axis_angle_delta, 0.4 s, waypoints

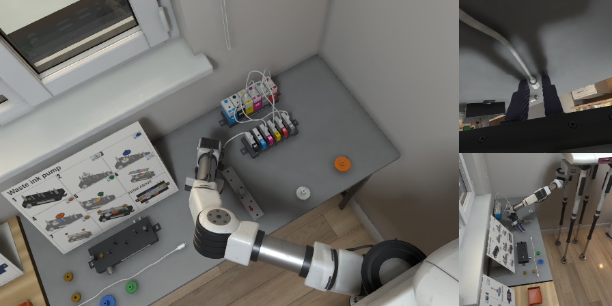R 669 264 17, -47 50 -73, -73 -69 0, 19. Base. Camera 309 246 1245, 37 -12 -92, -49 -87 -8

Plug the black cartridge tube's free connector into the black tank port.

position: -0.2 0.2 -0.3; gripper: 0.0
base: 0.0 0.0 0.0
